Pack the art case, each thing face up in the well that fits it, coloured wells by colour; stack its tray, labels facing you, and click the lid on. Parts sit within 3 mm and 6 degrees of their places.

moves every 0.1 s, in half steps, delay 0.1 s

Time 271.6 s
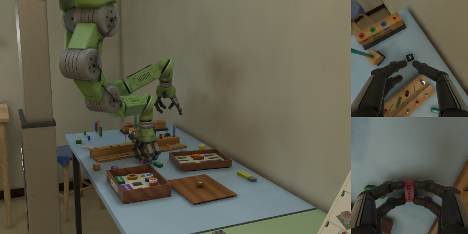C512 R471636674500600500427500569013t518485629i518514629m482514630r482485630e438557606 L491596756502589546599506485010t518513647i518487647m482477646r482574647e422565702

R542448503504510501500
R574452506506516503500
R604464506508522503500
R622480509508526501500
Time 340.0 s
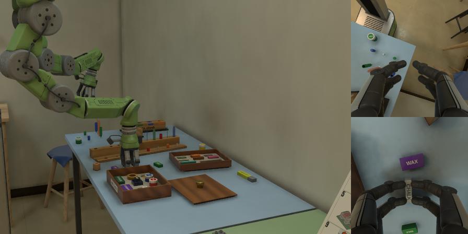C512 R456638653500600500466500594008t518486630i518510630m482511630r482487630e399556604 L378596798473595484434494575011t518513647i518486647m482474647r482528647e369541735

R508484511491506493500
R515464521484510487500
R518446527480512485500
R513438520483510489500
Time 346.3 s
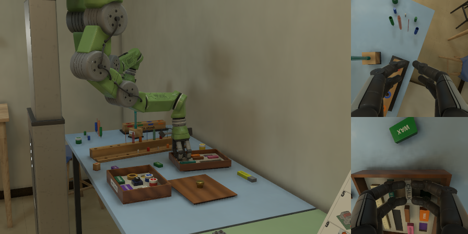C512 R510635671507600494474507596008t518486630i518510630m482511630r482487630e453555621 L430596811473595484434494575011t518513647i518486647m482474647r482528647e420541748

R503500494511500510500
hold
hold
hold
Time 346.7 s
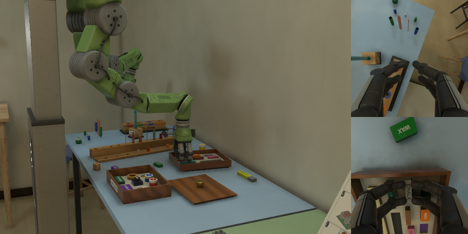C512 R510635671501600501474499597008t518486630i518510630m482511630r482487630e453555620 L430596811473595484434494575011t518513647i518486647m482474647r482528647e420541748

hold
hold
R497500495
hold
hold
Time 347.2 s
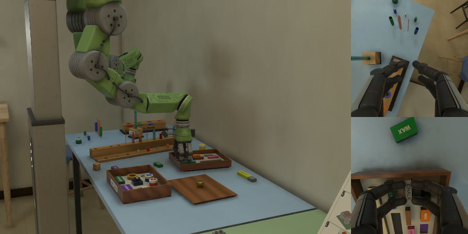C512 R510635671501600501474500597008t518486630i518510630m482511630r482487630e453555620 L430596811473595484434494575011t518513647i518486647m482474647r482528647e420541748

hold
Rt500502499i500496498m500496498r500505497
Rt500501500i500499500m500499500r500501500
Rt500499500i500501500m500501500r500499500
Rt500498500i500502500m500502500r500498500
Rt500497500i500502500m500502500r500497500
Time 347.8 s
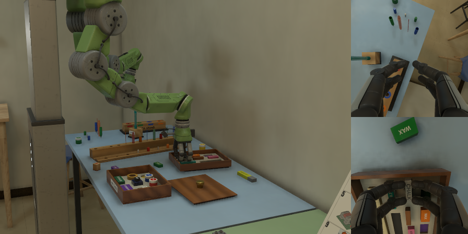C512 R510635671501600501474500597011t518485630i518512631m482512630r482485630e453555620 L430596811473595484434494575011t518513647i518486647m482474647r482528647e420541748

Rt500497500i500503500m500503500r500497500
Rt500494501i500507500m500507500r500495500
Rt500494501r500495500
Rt500494501i500505500
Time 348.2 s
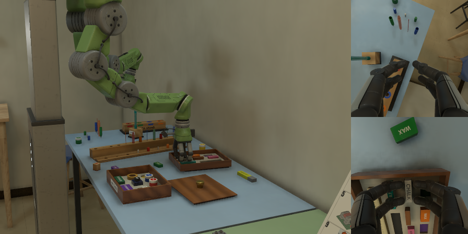C512 R510635671501600501474500597021t518480630i518517631m482518630r482481630e453555620 L430596811473595484434494575011t518513647i518486647m482474647r482528647e420541748

Rr500499501
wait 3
Rt500499501
hold
Rt500499502
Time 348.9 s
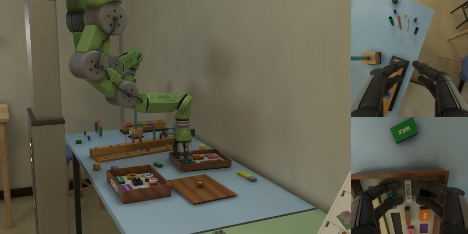C512 R510635671501600500474500597026t518478630i518520631m482520630r482480631e453555620 L430596811473595484434494575011t518513647i518486647m482474647r482528647e420541748

R500500498t500500502
R498494498
R498484498
R503466496502502500500t500501500
R509456491502506500500t500502499
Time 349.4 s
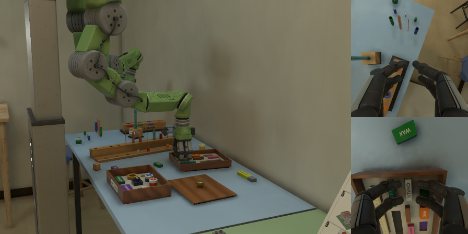C512 R510631671501600501475499597025t518478632i518520631m482520630r482480631e453554620 L430596811473595484434494575011t518513647i518486647m482474647r482528647e420541748

R525462480500518500500
R548476467500532500500
R573490449500548500500
R593496438500560500500
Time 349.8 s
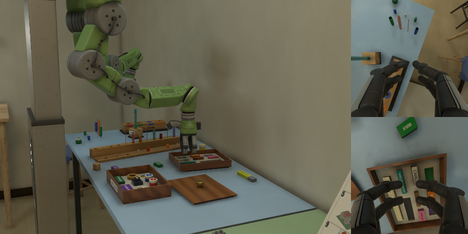C512 R520626664501600501497499600024t518480631i518520631m482520630r482480631e456552620 L429596811473595484434494575011t518513647i518486647m482474647r482528647e420541748

R600498431500566500500
R602498429498568500500
R600500429498568500500
R603498427500568500500
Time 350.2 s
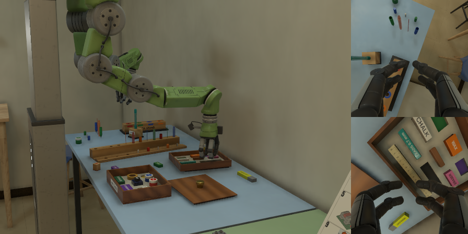C512 R542626650500600500545500589024t518480631i518520631m482520630r482480631e471549622 L430596811473595484434494575011t518513647i518486647m482474647r482528647e420541748

R603498427500568498500
R600498431498566498500
R587498439498558500500
R571498450500546500500
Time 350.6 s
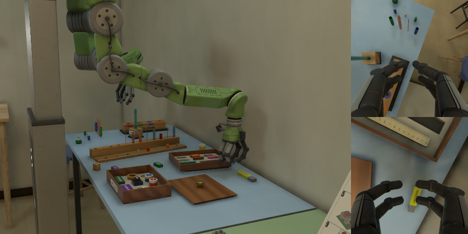C512 R565626634499600500584501555024t518480631i518520631m482520630r482480631e490543620 L430596811473595484434494575011t518513647i518486647m482474647r482528647e420541748

R543498468500530498500
R519498485498514498500
R505498493498506498500
hold
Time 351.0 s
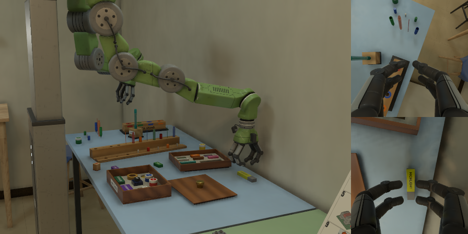C512 R569626631500600500589500545024t518480631i518520631m482520630r482480631e496541619 L430596811473595484434494575011t518513647i518486647m482474647r482528647e420541748

hold
hold
hold
R500500500i500501500m500501500
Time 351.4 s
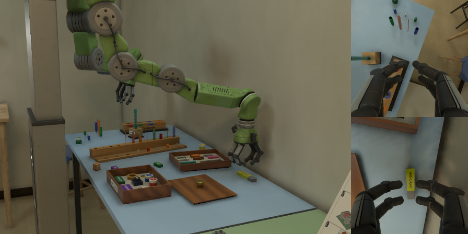C512 R569626631500600500589500545024t518480631i518520631m482520630r482480631e496541619 L430596811473595484434494575011t518513647i518486647m482474647r482528647e420541748

R500508500t500494500i500507500m500506500r500494500
R500518500t500493500m500507500r500493500
R502536500i500506500
R502550500
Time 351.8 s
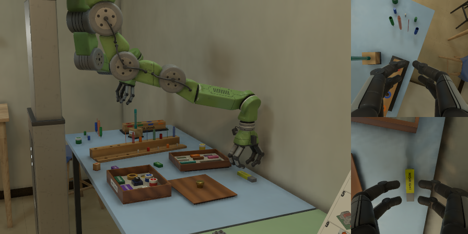C512 R570630631500600500589500545036t518474631i518526631m482526631r482474631e498541620 L430596811473595484434494575011t518513647i518486647m482474647r482528647e420541748

R500544500
R498528498
R498510498
hold
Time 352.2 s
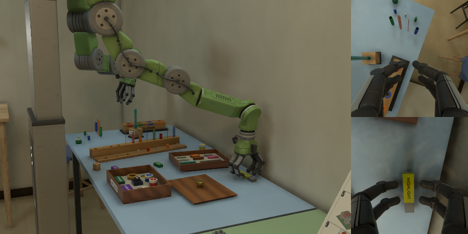C512 R570637631500600500589500546038t518473631i518527631m482527631r482473631e501542620 L430596811473595484434494575011t518513647i518486647m482474647r482528647e420541748

R498498498
hold
hold
Rt500505500i500497500m500497500r500503500
Rt500511500i500491500m500492500r500509500
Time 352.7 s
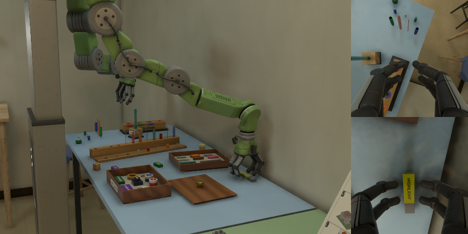C512 R570637631500600500589500546038t518473631i518527631m482527631r482473631e501542620 L430596811473595484434494575011t518513647i518486647m482474647r482528647e420541748

Rt500513500i500488500m500488500r500512500
Ri500488500m500489500r500512500
Rt500505500i500495500m500495500r500506500
Rt500494499i500498499m500499499r500502499
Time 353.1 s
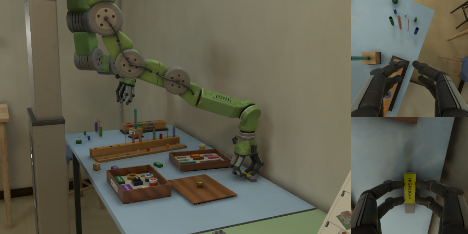C512 R570637631500600500589500546018t518484632i518518632m482517631r482483632e501542620 L430596811473595484434494575011t518513647i518486647m482474647r482528647e420541748

Rt500496497i500494496m500495497r500505496
Rt500500496i500491494m500492495r500509494
Ri500491495m500490495r500510494
hold
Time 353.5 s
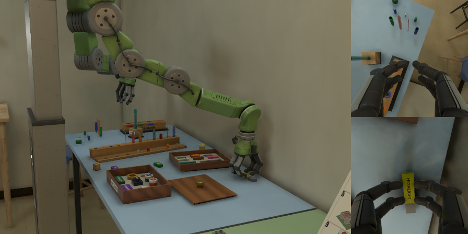C512 R570637631500600500589500546018t518481629i518515629m482516630r482484631e501542620 L430596811473595484434494575011t518513647i518486647m482474647r482528647e420541748

Rm500491496
hold
hold
R496492501500506500500
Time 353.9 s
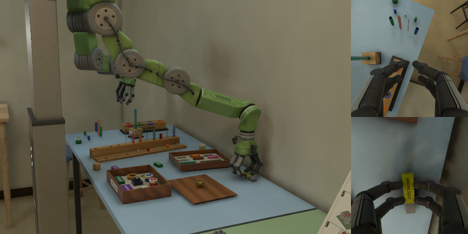C512 R570637631500600500589500546017t518481629i518515629m482516630r482483631e501542620 L430596811473595484434494575011t518513647i518486647m482474647r482528647e420541748

R493484507502512498500
R483468518502526498500
R475454530502542498500
R467450541503556496500
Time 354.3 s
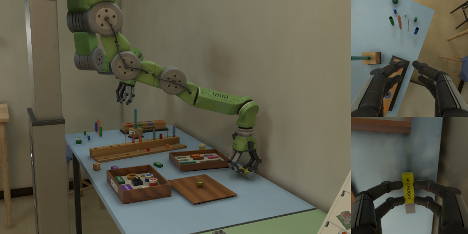C512 R568631635501600501596498528017t518481629i518515629m482516630r482483631e495542621 L430596811473595484434494575011t518513647i518486647m482474647r482528647e420541748

R460458548503566494500
R459474552501572494500e453506517
R459490552501574496500
R461498553501574496500
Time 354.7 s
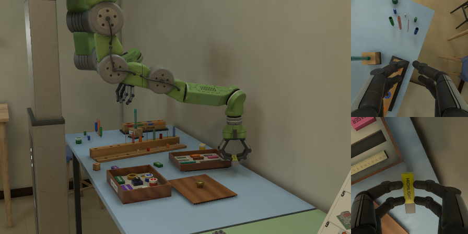C512 R558625648507600499595493470017t518481629i518515629m482516630r482483631e484543624 L429596811473595484434494575011t518513647i518486647m482474647r482528647e420541748

R461500553501574496500t500502500
R459500552499574494500
R459500554499574494500
R459498552499574496500i500494497r500511494
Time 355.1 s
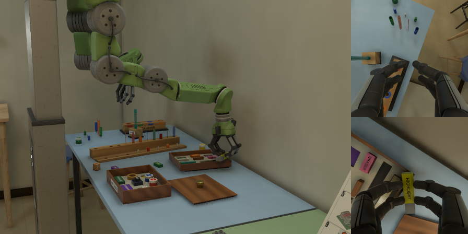C512 R551625658509599494570490430017t518481629i518514629m482516630r482483631e478542628 L430596811473595484434494575011t518513647i518486647m482474647r482528647e420541748

R462498551498572498500e494500527
R467500543498562498500e498504526
R474500536498552498500e502498525
R484498522498534498500e505492519
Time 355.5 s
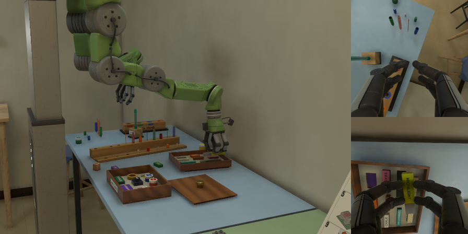C512 R544625668508599489531487406017t518481629i518514629m482516630r482483631e477542634 L430596811473595484434494575011t518513647i518486647m482474647r482528647e420541748

R489500508498516500500e504494511
R496498501500506500500e503498505
R498498500e504500503
Re502500502
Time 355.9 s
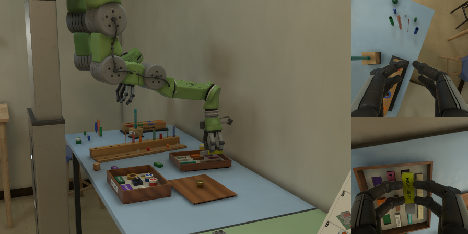C512 R543625670507599487524486404017t518481629i518514629m482516630r482483631e477541635 L430596811473595484434494575011t518513647i518486647m482474647r482528647e420541748

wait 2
R498504498500500498500
R498512498501498496500
R498528498499498494500t500503499
R498538498499498494500
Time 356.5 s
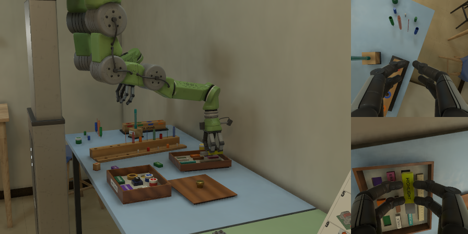C512 R543627670509599487524486404017t518481629i518514629m482516630r482483631e477543635 L430596811473595484434494575011t518513647i518486647m482474647r482528647e420541748

R500530500
R500516500
R498504500
R494500499
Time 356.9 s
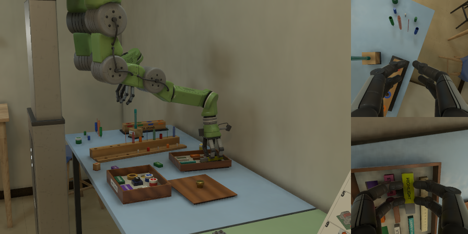C512 R543633670511599487524485404017t518482629i518515629m482516630r482483631e477544636 L430596811473595484434494575011t518513647i518486647m482474647r482528647e420541748

R492500499
R494500499502500500500
R496500497508500503500
R499504496515500508500i500494497
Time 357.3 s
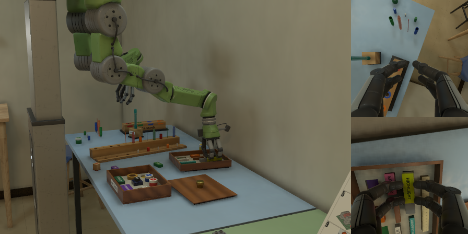C512 R542633670511599488525486404017t518482629i518515629m482516630r482483631e476545635 L430596811473595484434494575011t518513647i518486647m482474647r482528647e420541748

R501504494519500509500
R503504494517500509500
R503500496511500506500
hold
